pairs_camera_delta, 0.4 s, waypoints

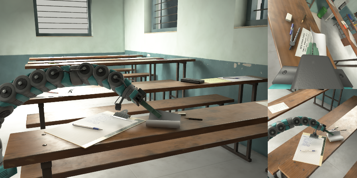R 100 109 989, 74 60 -30, -14 -31 -94, 2. Camera 602, -1 -98 -20

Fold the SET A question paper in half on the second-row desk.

position x=-1 y=+2 z=+2 rotation rx=+3.5 ry=+0.4 rz=-0.1 grip=-2
